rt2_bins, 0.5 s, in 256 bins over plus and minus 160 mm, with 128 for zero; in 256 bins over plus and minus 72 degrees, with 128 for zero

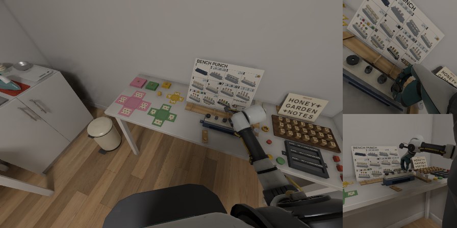R 464 -456 893, 3 -1 -100, 86 -50 3, 23, tips 16 26 124, 25 64 125, 6 64 125, -11 42 56, -22 41 51. Base. Camera 69 -18 1517, 63 -10 -77, -17 -99 0

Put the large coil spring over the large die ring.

0 128 128 124 128 128 128 234 128 128 128 128 128 128 128 128 128 128 128 128 128 128 128 128 128 128
